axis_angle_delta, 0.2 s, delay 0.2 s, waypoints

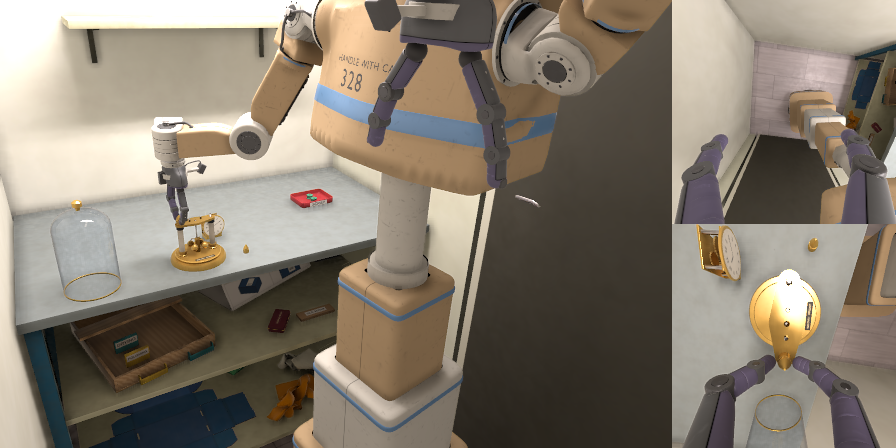R 222 -587 936, 0 0 -100, 5 100 0, 19, tips 0 -18 146, 0 18 147. L 332 308 1368, 0 0 -100, 0 -100 0, 126, tips 0 75 146, 0 -74 147. Base. Camera 705 601 1507, -60 -68 -43, -76 65 4

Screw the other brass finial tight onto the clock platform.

right position: 0.0 0.0 0.1; gripper: 2.9; thumb: 0.0 -0.5 0.0; index: 0.0 0.4 0.0
left position: 0.0 0.0 0.0; rotation: -0.48 -0.88 0.00 0.1
base: 0.0 0.0 0.0
